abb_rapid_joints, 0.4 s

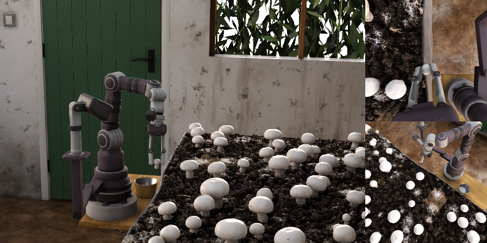R joints 34 1 10 101 38 60 16, 189 -178 251, 6 -36 -93, -97 -24 3, 20. Camera 516 -1842 798, -15 96 -25, 99 15 1
MoveAbsJ [34.0,0.8,10.0,101.4,37.5,60.0,16.2], vmax, fine, tool0;
g_MoveTo 19.7;

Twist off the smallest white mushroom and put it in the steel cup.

MoveAbsJ [24.4,-22.5,16.6,126.3,21.6,69.4,43.4], vmax, fine, tool0;
g_MoveTo 16.6;
